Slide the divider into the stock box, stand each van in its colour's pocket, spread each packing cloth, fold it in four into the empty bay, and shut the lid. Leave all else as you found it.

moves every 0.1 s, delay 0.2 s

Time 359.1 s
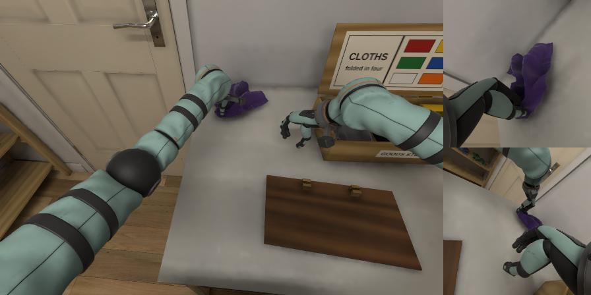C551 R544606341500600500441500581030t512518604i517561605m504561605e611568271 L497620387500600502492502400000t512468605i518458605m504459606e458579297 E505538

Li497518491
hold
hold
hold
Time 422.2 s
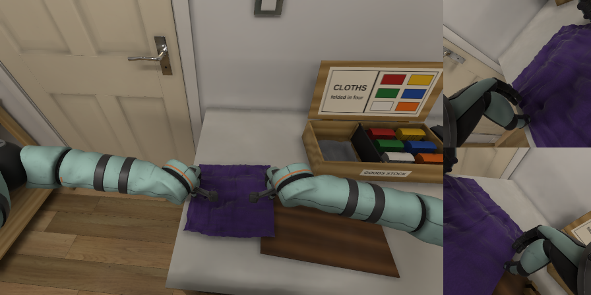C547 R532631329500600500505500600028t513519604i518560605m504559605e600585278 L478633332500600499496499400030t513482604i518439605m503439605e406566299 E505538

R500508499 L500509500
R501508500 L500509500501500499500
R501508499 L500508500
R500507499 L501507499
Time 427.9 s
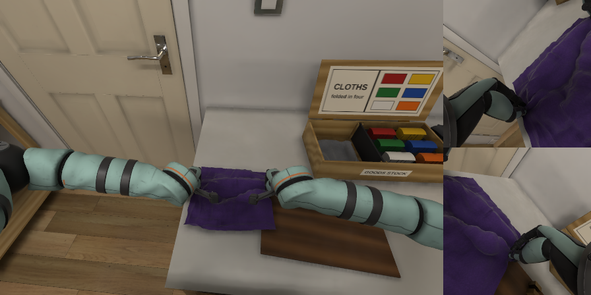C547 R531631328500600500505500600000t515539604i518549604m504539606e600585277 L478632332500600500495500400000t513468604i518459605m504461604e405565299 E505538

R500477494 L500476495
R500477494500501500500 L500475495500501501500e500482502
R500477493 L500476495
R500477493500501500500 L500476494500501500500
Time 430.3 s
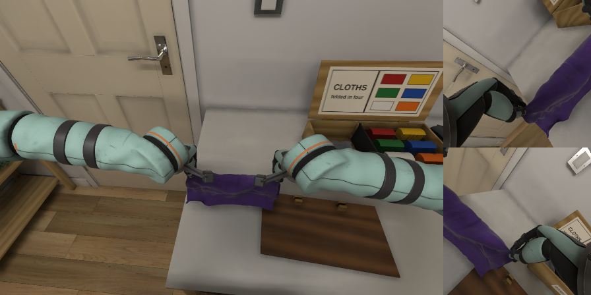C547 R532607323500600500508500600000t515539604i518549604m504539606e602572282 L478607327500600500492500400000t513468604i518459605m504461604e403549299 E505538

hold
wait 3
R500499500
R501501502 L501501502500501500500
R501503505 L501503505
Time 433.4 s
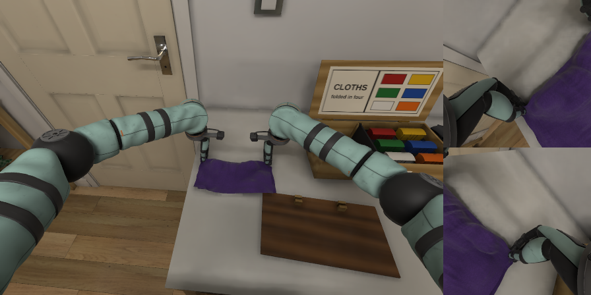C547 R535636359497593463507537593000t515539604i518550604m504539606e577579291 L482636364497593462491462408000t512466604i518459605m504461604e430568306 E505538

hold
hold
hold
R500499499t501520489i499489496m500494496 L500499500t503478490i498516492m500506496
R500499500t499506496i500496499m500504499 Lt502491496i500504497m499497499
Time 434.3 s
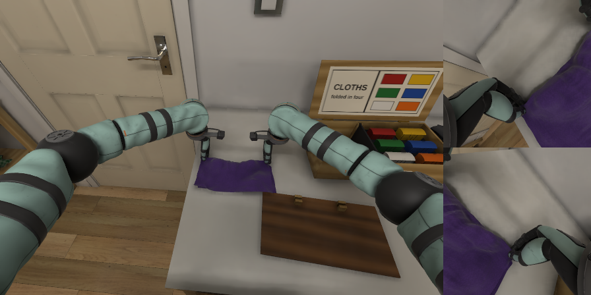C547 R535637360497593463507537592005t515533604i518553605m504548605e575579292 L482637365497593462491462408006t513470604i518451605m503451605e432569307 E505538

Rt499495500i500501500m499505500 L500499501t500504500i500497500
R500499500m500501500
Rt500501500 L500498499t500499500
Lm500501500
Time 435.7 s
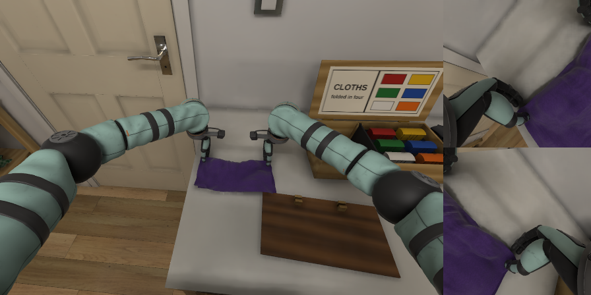C547 R536637361497593463507537593022t513522604i517556605m503557605e574579292 L482637366497593463491462408022t513478604i518443605m503444605e433569307 E505538

R499479503501498500500 L500489501
R498474502502495501500 L500486502
R495478498503491501500 L499484502
R492484494505487501500 L499484501
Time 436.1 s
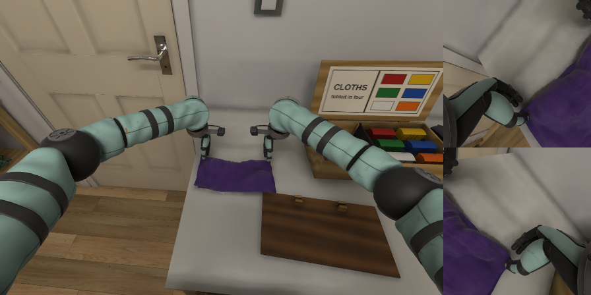C547 R535632363497593463506537593022t513522604i517556605m503557605e574577293 L482635366497593463491462408022t513478604i518443605m503444605e432568307 E505538

R491489492506485502500 L497484499501500500500
R491492491505484502500 L494485496503500500500e490490500
R491492490505484502500 L492487493504500500500
R491493490505485502500 L490490490504500500500
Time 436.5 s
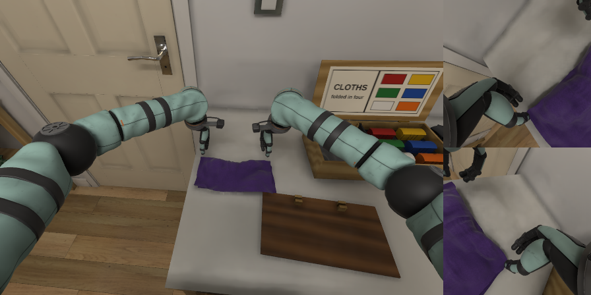C547 R532625361502595470488530595022t513522604i517556605m503557605e579576292 L482628367497593463491463407022t513478604i518443605m503444605e431564307 E505538

R491494490505485502500 L489492489504500499500
R491494491505485502500 L489492489504500499500
R491495492505485502500 L489492489504500500500
R491494492505485503500 L489492490504500500500
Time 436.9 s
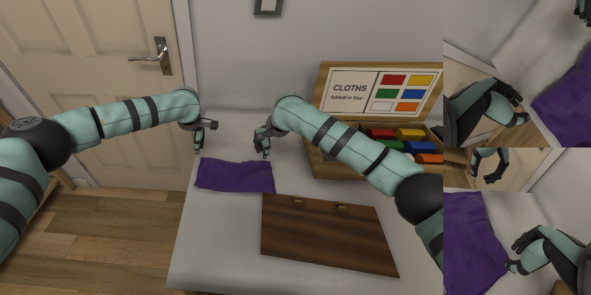C547 R528623358506598480462521590022t513522604i517556605m503557605e584579290 L477624364497595470491470405022t513478604i518443605m503444605e419560306 E505538

R491495491504485503500 L489492490504500499500
R491496492503485502500 L489492489504500499500
R490496493503484502500 L490492489504500500500
R490497493503484502500 L490492489504500500500
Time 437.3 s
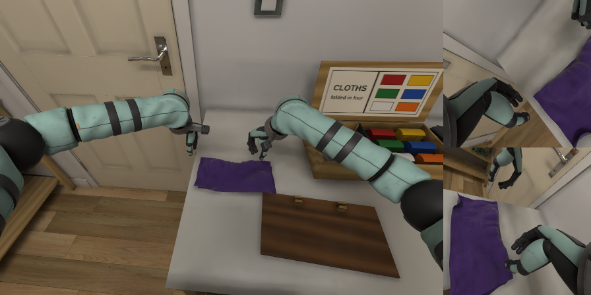C547 R524621355506599487443514581022t513522604i517556605m503557605e585580288 L473622360498597476491476403022t513478604i518443605m503444605e413559304 E505538

R491499493503484502500 L489493489504500500500
R491499493503484502500 L489493489504501500500
R490499494502484502500 L490492490504501499500
R490500494501485502500 L490492490504500499500
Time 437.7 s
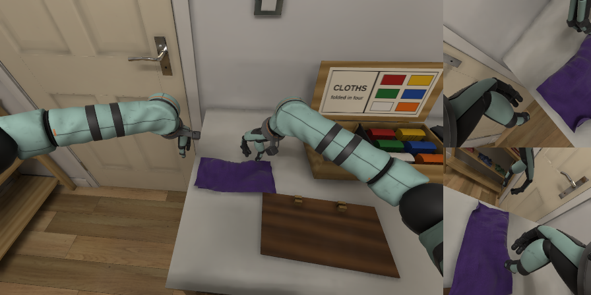C547 R520621353506600493425509565022t513522604i517556605m503557605e585582288 L468619356498599483491483402022t513478604i518443605m503444605e405556300 E505538

R490500495501484502500 L489492489504500500500
R490501495501484502500 L489492489504500500500
R490501495501484502500 L490493489504500500500
R490501495501484502500 L490493489504500500500
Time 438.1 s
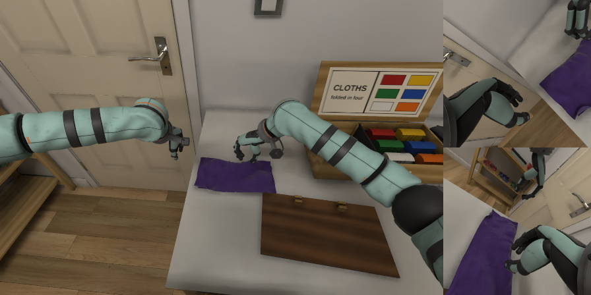C547 R516622351504600497411505545022t513522604i517556605m503557605e583583288 L463616352499599490490490401022t513478604i518443605m503444605e398555296 E505538

R491500496501485502500 L490493490504500500500
R492500496501487502500 L492493491503500499500
R493501496501489501500 L494494492502500499500
R495500497500492501500 L495495494502500500500
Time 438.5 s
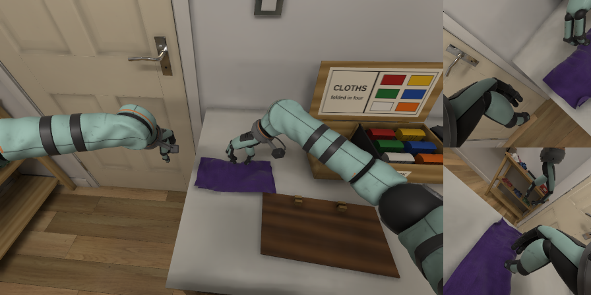C547 R510623349501600499402501519022t513522604i517556605m503557605e577584290 L458613348499600497490497401022t513478604i518443605m503444605e391553290 E505538

R497499497500495501500 L497497496
R499499498500497500500 L498497497501500500500
R500499499500498500500
hold
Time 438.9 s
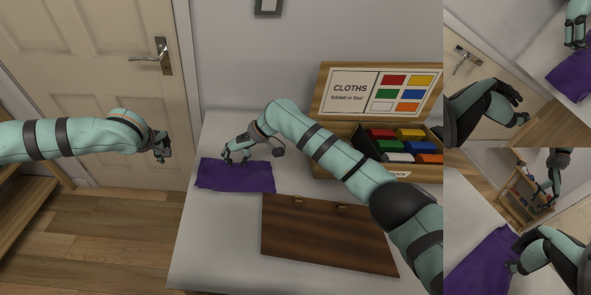C547 R508623348500600499400500508022t513522604i517556605m503557605e574584290 L456612346500600499490499401022t513478604i518443605m503444605e388552288 E505538

hold
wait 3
L502499499
hold
hold
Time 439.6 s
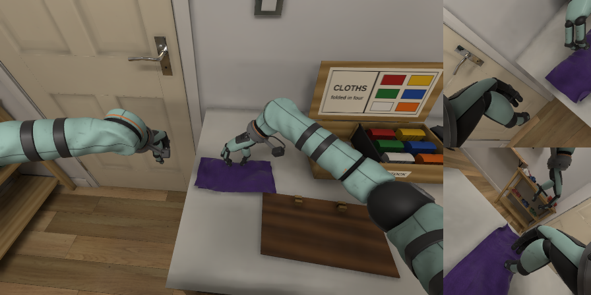C547 R508623348500600499400500507022t513522604i517556605m503557605e574584290 L456612346500600500490500400022t513478604i518443605m503444605e388552288 E505538

hold
R501503499t500494500i500506500m500505500
R501508499501501500500t500489500i500512500m500511500
R501510500
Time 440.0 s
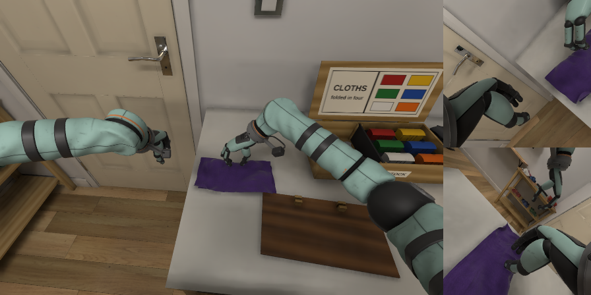C547 R508624348500600499400500507023t513522604i517556605m503557605e574584290 L456612346500600500490500400022t513478604i518443605m503444605e388552288 E505538

R501511500
R501512500
R501512500
R501511500500501500500
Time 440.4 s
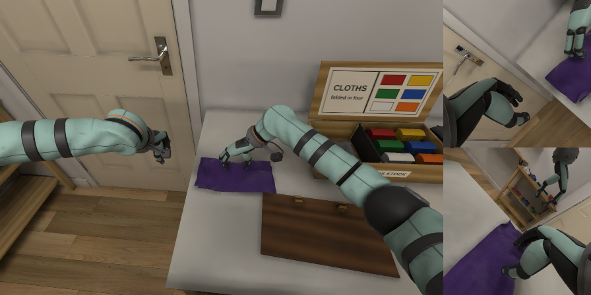C547 R508629349500600500400500508044t513511604i518568605m503568605e573586290 L456612346500600500490500400022t513478604i518443605m503444605e388552288 E505538

R501511500
R501510500
R501509499
R501508499
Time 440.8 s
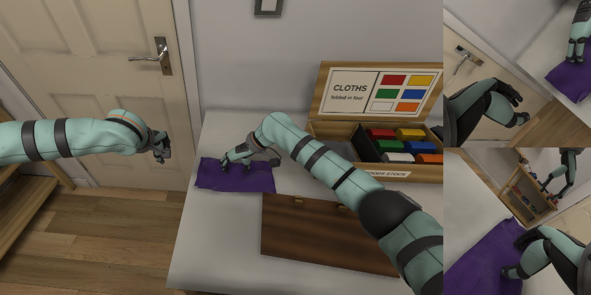C547 R508636350500600500400500509045t513511604i518568605m503568605e571589289 L456612346500600500490500400022t513478604i518443605m503444605e388552288 E505538

R501506499
R501503499
hold
R500499499
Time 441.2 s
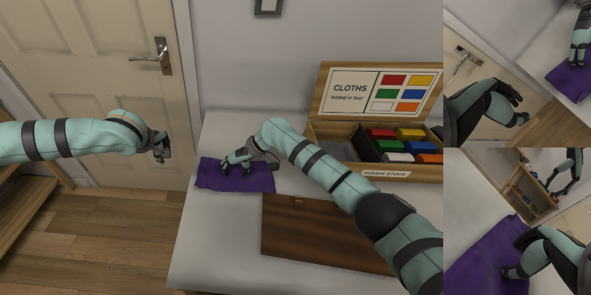C547 R508639350500600500400500509045t513511604i518568605m503568605e570590288 L456612346500600500490500400022t513478604i518443605m503444605e389552288 E505538

hold
R501498498
hold
hold
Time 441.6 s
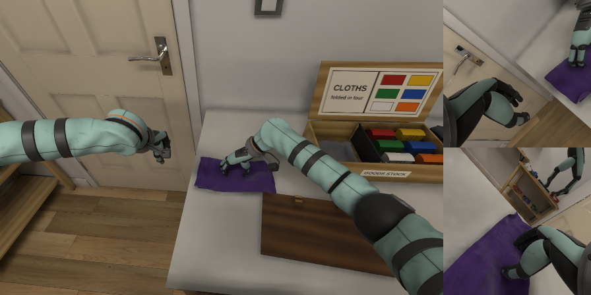C547 R508639350500600500400500509045t513511604i518568605m503568605e569590288 L456612346500600500490500400022t513478604i518443605m503444605e389552288 E505538

Rt500504500i500497500m500498500
R501500499t500506500i500495500m500495500
R500501499
R500502499t500505500i500495500m500495500
Ri500495500m500495500
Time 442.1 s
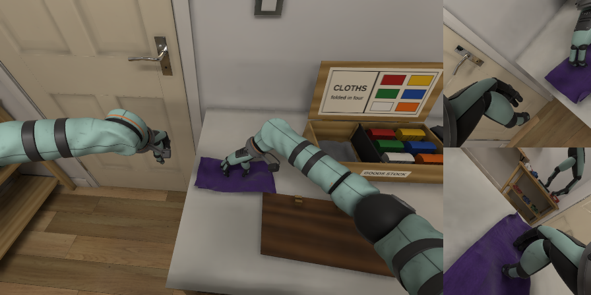C547 R508640350500600500400500509037t513514605i518564605m503565605e569590288 L456612346500600500490500400022t513478604i518443605m503444605e388552289 E505538

Rt500504500i500495500
Rt500505500i500495500m500495500
Ri500495500m500496500
Rt500505500i500495500m500495500
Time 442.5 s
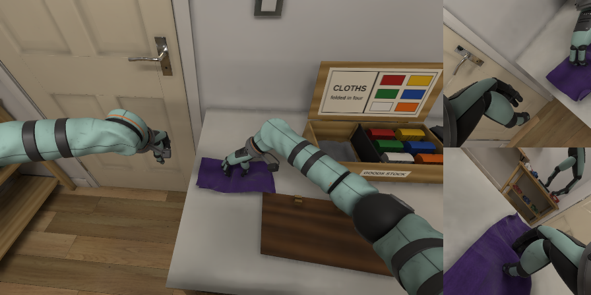C547 R508640350500600500400500509031t513516605i518560605m503560605e569590289 L456612346500600500490500400022t513478604i518443605m503444605e389552289 E505538

Rt500506500i500495500m500495500
Ri500495500m500495500
Rt500507500i500494500m500495500
Rt500507500i500494500m500495500
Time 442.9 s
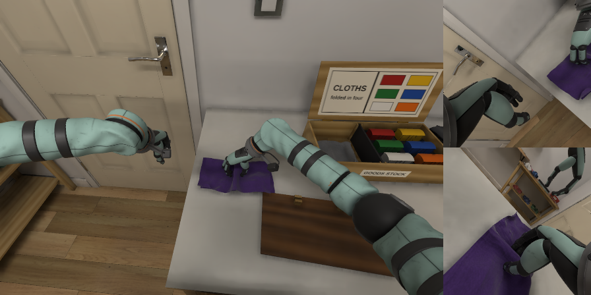C547 R508640350500600500400500509023t512519605i517555605m503555605e569590289 L456612346500600500490500400022t513478604i518443605m503444605e389552289 E505538

Rt500507499i500494499m500495500
R501501498t500508499i500494500m500495500
Rt500508499i500495500m500495500
Ri500495500m500495500
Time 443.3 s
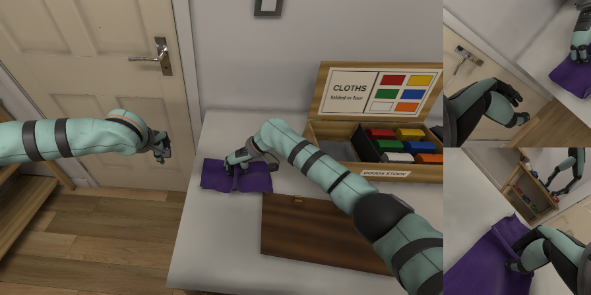C547 R508640350500600500400500509010t512525605i517548605m503548605e569590288 L456612346500600500490500400022t513478604i518443605m503444605e389552289 E505538

R501502499t501505500i500494499m500495500
Rt501504500m500494500
Rt501501499i500498499m500494499
Rt501508498i500494498m501497499
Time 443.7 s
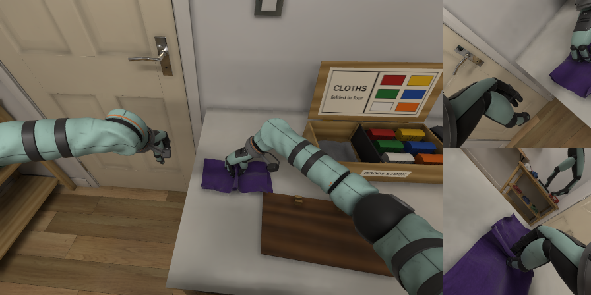C547 R508640350500600500400500509004t512527605i518545606m503543606e569590289 L456612346500600500490500400022t513478604i518443605m503444605e389552289 E505538

Rt502519494i499487495m501495497
Rt503528489i498481492m501493495
Rt504530486i497480490m501492494
R501501498m501492495
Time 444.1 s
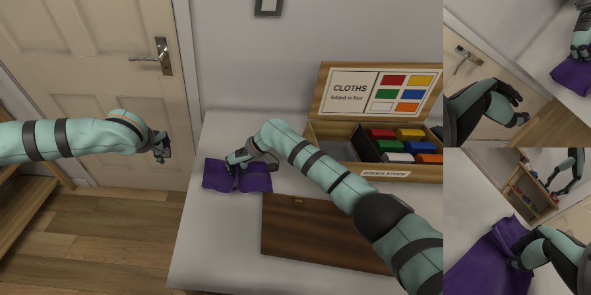C547 R508640350500600500400500509002t512528605i519544606m503541605e569590288 L456612346500600500490500400022t513478604i518443605m503444605e389552289 E505538

Ri497480490
R501502499t504528487
hold
R502502498
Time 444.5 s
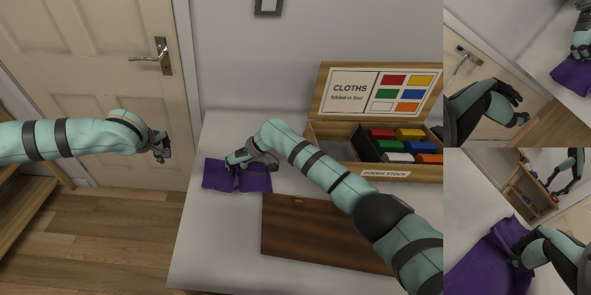C547 R508640350500600500400500509000t512530605i519544606m507541605e569590288 L456612346500600500490500400022t513478604i518443605m503444605e389552289 E505538

hold
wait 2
R501503499
hold
hold
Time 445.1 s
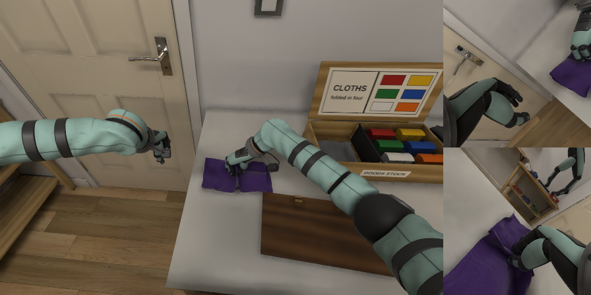C547 R508640350500600500400500509000t512530604i518542605m507542605e569590288 L456612346500600500490500400022t513478604i518443605m503444605e389552289 E505538

hold
R501497499
R501495498
R501489498
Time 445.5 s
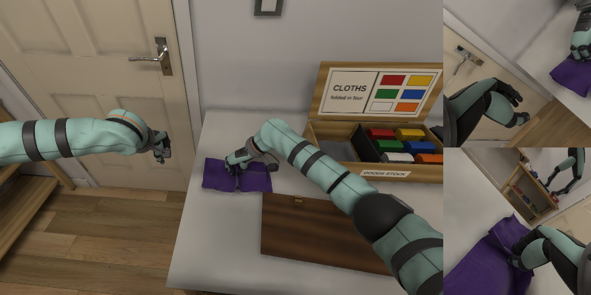C547 R508640350500600500400500509000t512530604i518542605m507542605e569590289 L456612346500600500490500400022t513478604i518443605m503444605e389552289 E505538

R501482498
R501478498
R501478498
R501479499
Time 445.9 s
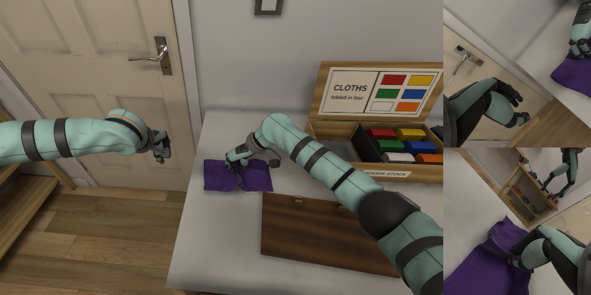C547 R508634349500600500400500509000t511530604i518540605m507543606e571589288 L456612346500600500490500400022t513478604i518443605m503444605e388552288 E505538

R500479499
R500482499
R501488498
R501493498
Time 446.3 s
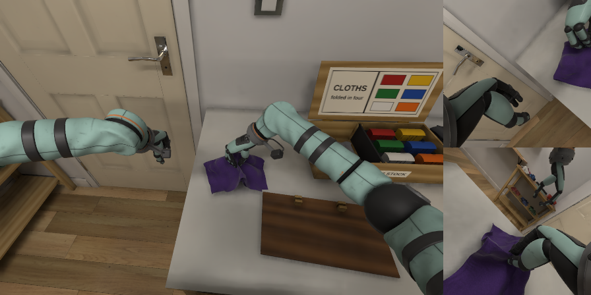C547 R508625350500600500400500509000t511530604i518540605m507543606e573585290 L456612346500600500490500400022t513478604i518443605m503444605e388552288 E505538

hold
hold
R500498499
R500496499
R501488499
